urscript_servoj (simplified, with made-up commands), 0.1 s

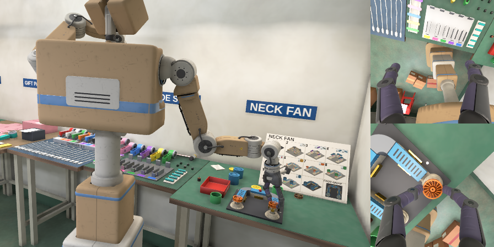R joints 9 14 80 81 30 -84 44, 98 -687 69, 9 -19 -98, -91 -42 0, 35, tips 0 -25 146, 0 27 146. L joints 131 6 -112 85 -77 42 -104, 393 117 458, 0 0 -100, 0 -100 0, 126, tips 0 75 146, 0 -74 147. Torso joints 661. Base. Camera -917 -425 558, 98 13 -18, 14 -99 7
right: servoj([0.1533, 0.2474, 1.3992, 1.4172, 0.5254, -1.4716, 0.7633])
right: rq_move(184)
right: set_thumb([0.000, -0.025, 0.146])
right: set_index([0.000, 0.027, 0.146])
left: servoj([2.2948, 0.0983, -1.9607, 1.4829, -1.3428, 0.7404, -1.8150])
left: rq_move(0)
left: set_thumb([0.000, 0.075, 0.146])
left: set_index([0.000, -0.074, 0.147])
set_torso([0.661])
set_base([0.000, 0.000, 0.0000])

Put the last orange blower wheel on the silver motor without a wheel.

right: servoj([0.1537, 0.2454, 1.3985, 1.4189, 0.5244, -1.4693, 0.7636])
right: rq_move(213)
right: set_thumb([0.000, -0.022, 0.145])
right: set_index([0.000, 0.020, 0.144])
left: servoj([2.2947, 0.0972, -1.9603, 1.4827, -1.3428, 0.7404, -1.8143])
set_base([0.000, 0.000, -0.0001])
